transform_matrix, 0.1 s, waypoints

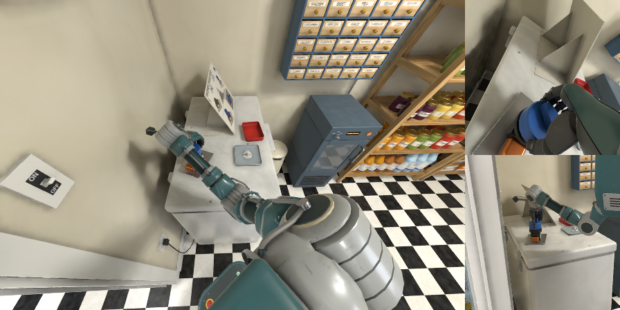R 608 -217 104, 0 -1 -100, 56 -83 1, 67, tips 16 7 125, 21 89 125, 4 89 125, -13 84 122, -27 84 109. Base. Head -40 50. Camera 113 -52 651, 49 -41 -77, -64 -77 0
matrix: 0.827 0.562 0.003 0.608 0.562 -0.827 -0.007 -0.217 -0.002 0.007 -1.000 0.104; gripper: 0.067; thumb: 0.016 0.007 0.125; index: 0.021 0.089 0.125; middle: 0.004 0.089 0.125; ring: -0.013 0.084 0.122; little: -0.027 0.084 0.109
base: 0.000 0.000 0.000
head: -0.698 0.877

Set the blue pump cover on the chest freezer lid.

matrix: 0.427 0.904 0.001 0.605 0.904 -0.427 -0.011 -0.215 -0.009 0.005 -1.000 0.104; gripper: 0.053; thumb: 0.016 0.030 0.123; index: 0.020 0.073 0.125; middle: 0.004 0.080 0.125; ring: -0.012 0.079 0.122; little: -0.028 0.084 0.109
head: -0.684 0.878
